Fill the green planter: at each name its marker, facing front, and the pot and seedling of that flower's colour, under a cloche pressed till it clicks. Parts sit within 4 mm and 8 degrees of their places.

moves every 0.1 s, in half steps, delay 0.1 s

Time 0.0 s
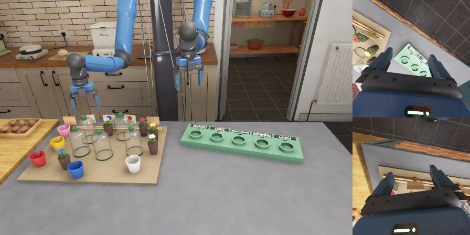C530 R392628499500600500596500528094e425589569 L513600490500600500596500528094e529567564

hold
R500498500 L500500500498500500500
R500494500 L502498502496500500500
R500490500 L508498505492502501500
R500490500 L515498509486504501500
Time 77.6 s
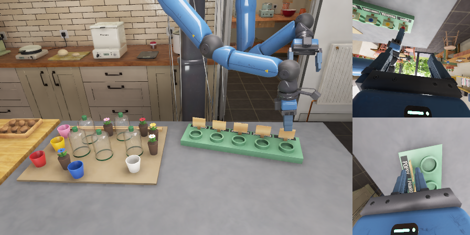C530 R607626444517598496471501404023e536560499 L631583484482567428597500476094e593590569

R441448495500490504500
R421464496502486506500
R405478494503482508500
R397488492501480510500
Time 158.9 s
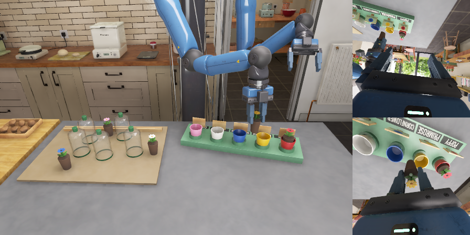C530 R575615438503599483598501519035e519575506 L631583484482567428597500476094e593590569

R534506493
R518504497
hold
R500500500
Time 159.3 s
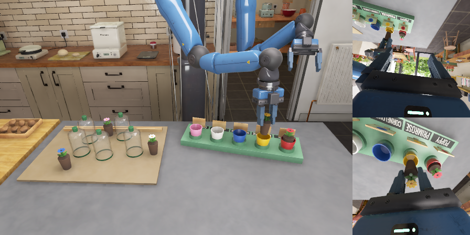C530 R582617437503599483598500519035e524571503 L631583484482567428597500476094e593590569

hold
hold
hold
R500508502
R498518502498500500500
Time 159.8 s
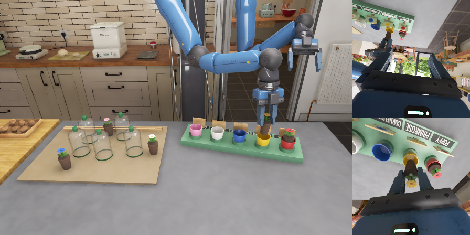C530 R582617437503599483598500519035e524571503 L631583484482567428597500476094e593590569

R498526502
R500532502
R500534500
R500534500
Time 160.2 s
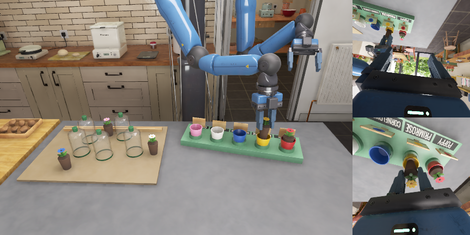C530 R582622437503598483598500519035e524571504 L631583484482567428597500476094e593590569

R500528500
R500520500
R500510500
R500506500
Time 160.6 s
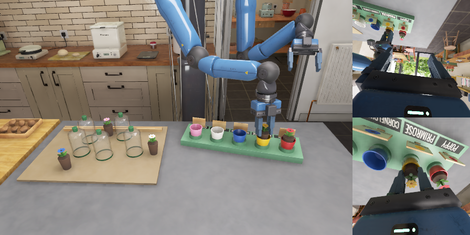C530 R582629437503598483598500519035e524572504 L631583484482567428597500476094e593590569

hold
hold
R500500500500500500514
hold
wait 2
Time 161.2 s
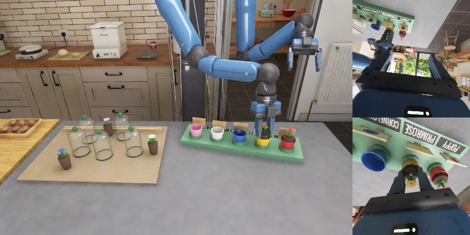C530 R582630437503598482598500519035e524572504 L631583484482567428597500476094e593590569

hold
hold
hold
hold
R498492502
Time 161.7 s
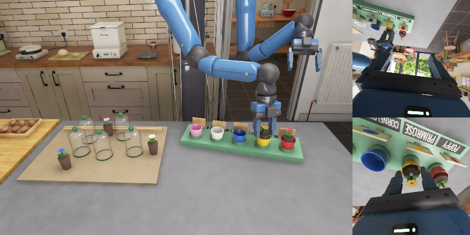C530 R582630437503598482598500519049e524572504 L631583484482567428597500476094e593590569

R498482502
R500466500
R500448500
R494432498
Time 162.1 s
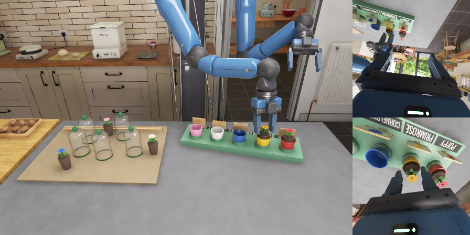C530 R582624437503598482598500519049e523572504 L631583484482567428597500476094e593590569

R484422497
R468428497500502500500
R450442496
R427462492500502500500
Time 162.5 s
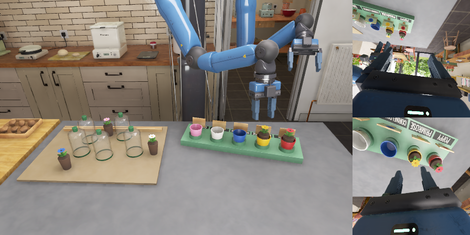C530 R577609436503598482598500518049e523572503 L631583484482567428597500476094e593590569

R411480491500504500500
R401494490500504500500
R397504488502504502503
R395508488502504502500
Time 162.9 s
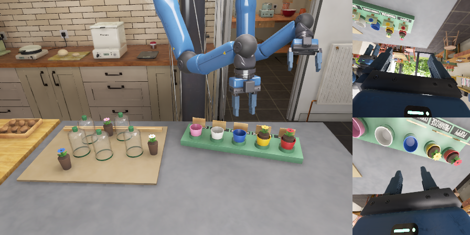C530 R557605434504598482599499516049e513577505 L631583484482567428597500476094e593590569

R397510488500504500500
R397510488500506500500
R395508488
R395508490500504502500
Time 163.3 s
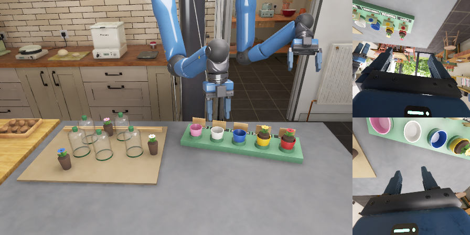C530 R534607431503598482599499512052e502581508 L631583484482567428597500476094e593590569

R397510490500504502500
R397510488500504502500
R397508488500506500500
R397508488
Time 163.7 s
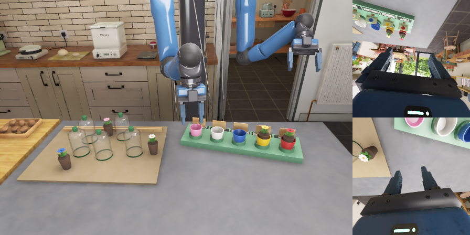C530 R510609429502598483600499509052e494583510 L631583484482567428597500476094e593590569

R397508488500504502500
R397510488500504502500
R397510488498504502500
R397508488498506502500
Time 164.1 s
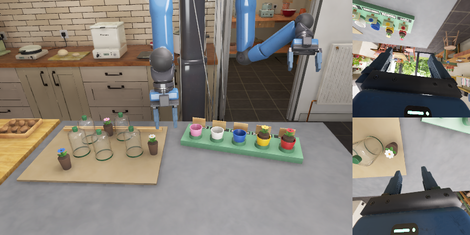C530 R487611426502598483600499506052e486584510 L631583484482567428597500476094e593590569

R397506490
R397508490500504500500
R397510488500504500500
R395508488500504502500
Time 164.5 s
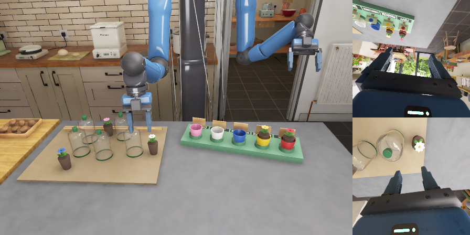C530 R465613424501598482600499503052e479583509 L631583484482567428597500476094e593590569

R395506488500506502500
R397508488
R397510490500504500500
R397510490500506500500
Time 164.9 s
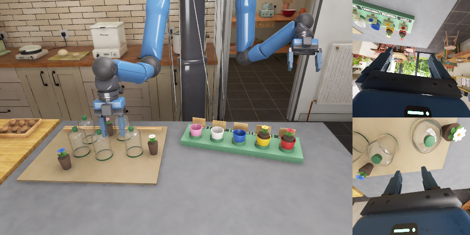C530 R441615421500598483600500500052e470580504 L631583484482567428597500476094e593590569

R397510488
R397510488500504502500
R397512488500504502500
R401516490498504502500
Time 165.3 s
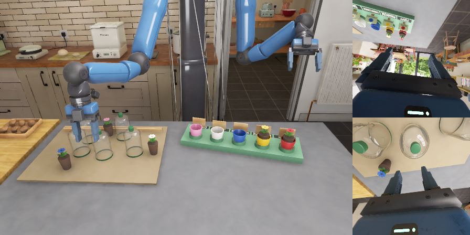C530 R418618419500599483600499496052e459574498 L631583484482567428597500476094e593590569

R409518491498504500500
R425514492500504500500
R443510492
R463508495500502502500
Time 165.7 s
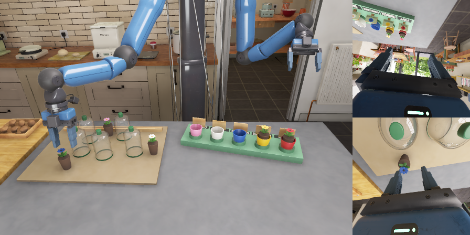C530 R399621417500599483600499494052e448565492 L630582484482567428597500476094e593590569

R480504498
hold
hold
hold
